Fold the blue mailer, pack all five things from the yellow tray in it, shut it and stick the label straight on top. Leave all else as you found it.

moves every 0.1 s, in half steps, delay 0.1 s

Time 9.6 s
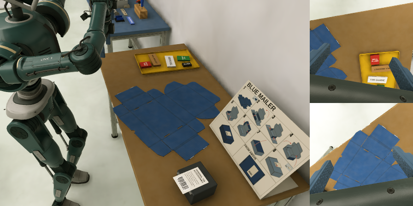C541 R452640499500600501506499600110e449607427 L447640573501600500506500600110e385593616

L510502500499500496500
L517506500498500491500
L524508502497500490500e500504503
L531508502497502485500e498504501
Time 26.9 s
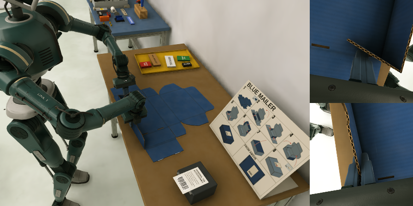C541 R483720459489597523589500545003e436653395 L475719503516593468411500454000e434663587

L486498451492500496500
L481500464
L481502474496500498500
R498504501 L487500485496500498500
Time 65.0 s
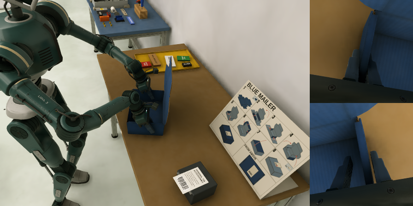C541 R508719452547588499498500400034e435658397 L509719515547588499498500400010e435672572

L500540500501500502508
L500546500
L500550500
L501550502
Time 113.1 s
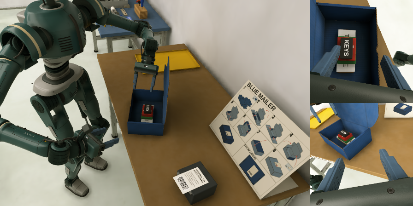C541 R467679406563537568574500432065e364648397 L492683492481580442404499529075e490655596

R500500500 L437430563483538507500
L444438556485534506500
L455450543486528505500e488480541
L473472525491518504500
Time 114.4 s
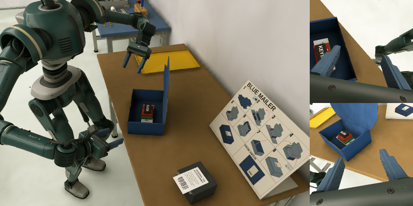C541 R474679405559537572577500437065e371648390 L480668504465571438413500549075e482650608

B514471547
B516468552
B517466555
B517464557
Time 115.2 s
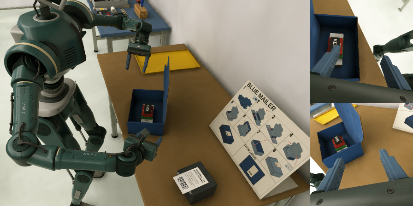C541 R510679407534537586593500464065e418648361 L486668504486570430402500520075e455650603

B513472545
B511476538
B509482529
B506488520
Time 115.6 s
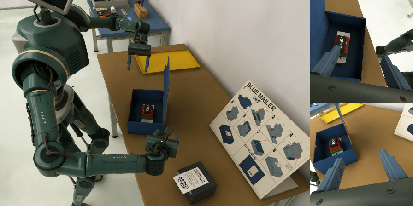C541 R523679411523537590597500475065e437648355 L488668504494571429400500508075e446650599

B503493511
hold
hold
hold
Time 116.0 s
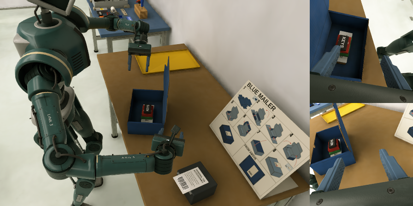C541 R525679412522537590597500477065e440648354 L488668504496571429400500506075e445650598

hold
hold
R528496534503486500500 L526472525497500500500
R554492570504474499500 L551446552490500500500
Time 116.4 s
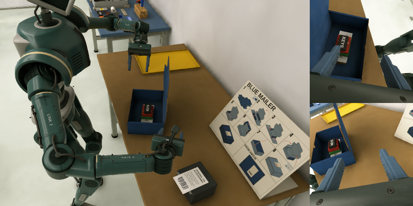C541 R527678413519537591598500480065e443650356 L490667505496570429400501507075e445649598

R563494583504472499500 L571444569470498503500
R550498565503478500500 L575456569452498506500
R526498535502486499500 L586468559444498504500
R509500513 L594478540442498503500
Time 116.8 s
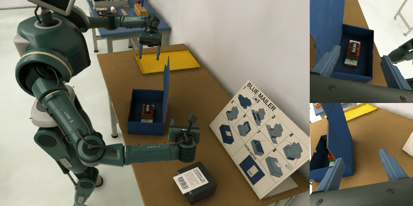C541 R537678427504534594600500496065e461654370 L506656520495547412400500505075e443651599

R503502500500500500500 L597492500447498502500
L588504460457498502500
L556512421476498501500
L525512399491498502460
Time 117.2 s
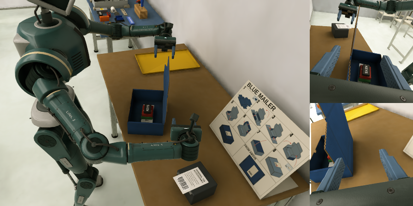C541 R538678427503534594600500496065e461654371 L523657514496518402400500504075e453660586

L504510400500500500460
L497508418500500500460
L498504450500500500460
L499502481500498500460
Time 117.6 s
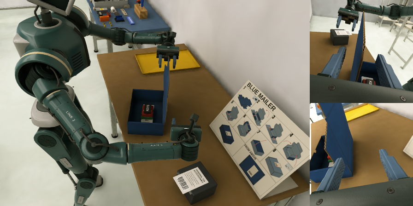C541 R538678427504534594600500496065e461654371 L523658497495517402400500505046e457663579

L502500499502498499460
R500500503 L501502502502500499462
R496502525
R492506550
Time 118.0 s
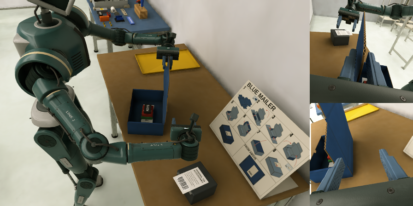C541 R537678429504534594600500496065e461654371 L523658497496518402400500504010e458663579

R490506567
R490504564
R494504539
R497502512
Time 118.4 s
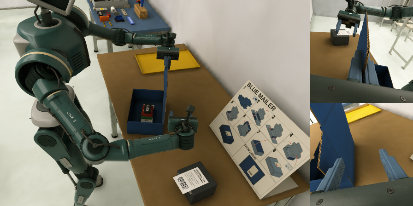C541 R535679441503534594600500496065e461656372 L523658497496518402400500504002e458663579

R500500500
hold
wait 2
L500498503
hold
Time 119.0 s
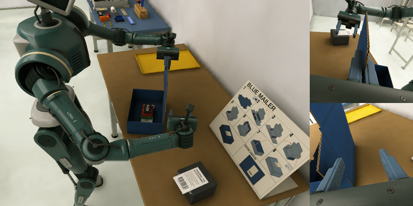C541 R535679441504534594600500496065e461657372 L523658497496518402400500504002e457663579

R500498500
hold
hold
R500500500
R487500499
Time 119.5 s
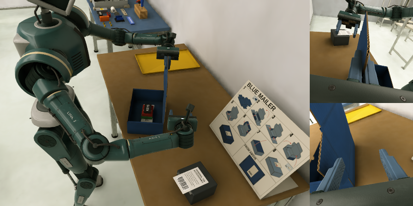C541 R536679441504534594600500496065e461656372 L523658497496518402400500504002e457663579

R463500500
R444500504
R441500514
R449500528
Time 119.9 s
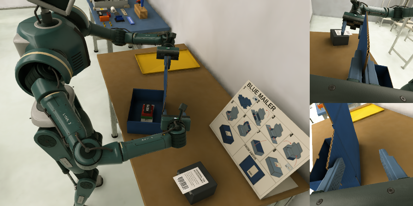C541 R526679442504534594600500496065e454657366 L523658498494518402400500506002e458663579

R457502546 L504500499
R473502557
R490502564
R504502559500500500460e524504519 L502500496498496501500
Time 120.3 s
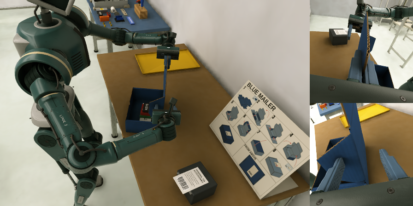C541 R520679452503534594600500497065e453658365 L523658498495518402400500505002e458662579

R510504550500502500460
R507504540500502500460
R503504535500502500460
R500504527500502500460
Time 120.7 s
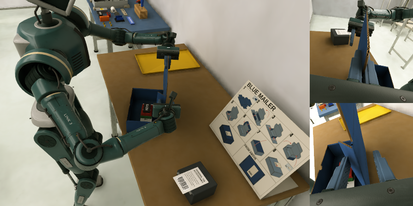C541 R521679460504534594600500496034e456659369 L524658498496518402400500504002e458663579

R499504518500502500466
R500502510
R502502506
L498500497500502500528
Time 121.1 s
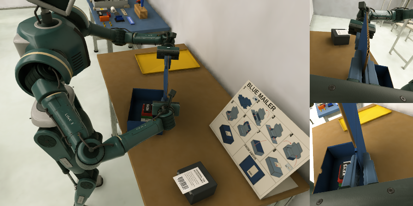C541 R521680462504534594600500496008e457659369 L524658498497518402400500503002e457663579

hold
hold
hold
hold
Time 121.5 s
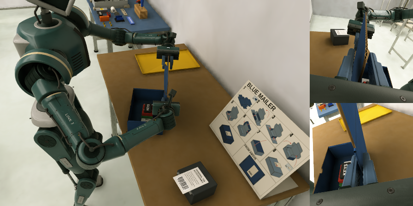C541 R521680463504534594600500496008e457659370 L523658497496518402400500504030e458663579

hold
L500500517
L502498546503500500500
L507498577507500500470
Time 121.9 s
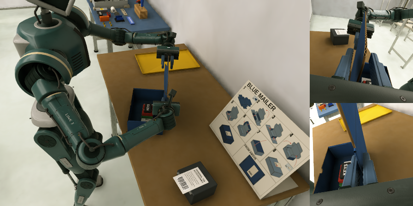C541 R521680463503534594600500496008e457659370 L523658502496519402400500504030e457662581

L511500599512500499500
L523512602512500499500
L540530595512500499500
L541556559513502501500
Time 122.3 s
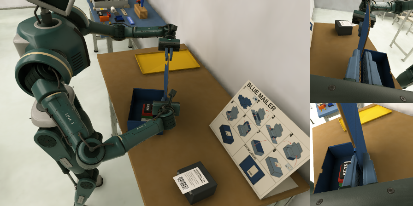C541 R521680463504534594600500496008e457659370 L528661522496526404400500504000e457657585

L525580514513502501500
L506586481510502500500
L495572474507500500500
L494544482506500498500
